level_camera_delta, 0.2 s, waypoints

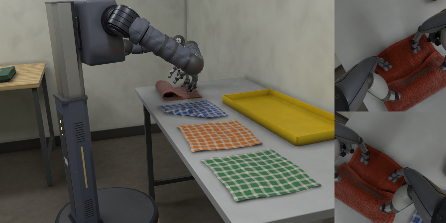R 61 470 1831, -64 76 9, 76 60 26, 73, tips 15 2 125, 24 90 126, 7 90 125, -10 40 66, -22 39 60. L 36 470 1957, -55 77 -34, -80 -60 -7, 73, tips 15 -3 125, 24 -90 125, 6 -91 125, -10 -40 66, -22 -39 60. Base. Camera 530, -1 32 95, 100 4 0

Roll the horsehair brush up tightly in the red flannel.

R476494493503500480518t500491500i500510500m500510501r500500500l500500500 L477494494505500479519t500510500i500490500m500491500r500500499l500500500 B500500500
